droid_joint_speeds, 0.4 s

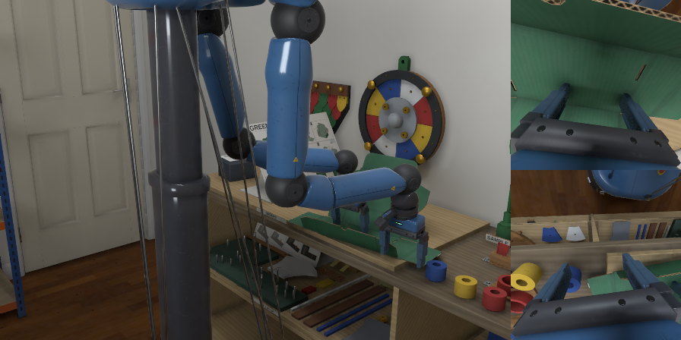R joints 11 -9 103 5 -87 -27, 398 -254 66, 13 7 -99, -29 96 3, 94. L joints -31 7 79 -9 -78 50, 460 29 35, 21 7 -98, -30 95 0, 93. Torso joints 784. Base. Camera -583 -1170 685, 48 83 -29, 86 -50 0

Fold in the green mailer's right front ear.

[-0.05, 0.13, -0.16, -0.01, 0.04, 0.05, 0.00, 0.00, 0.00, -0.01, 0.00, 0.00, 0.00, 0.00, 0.000, 0.000, 0.000, 0.000]
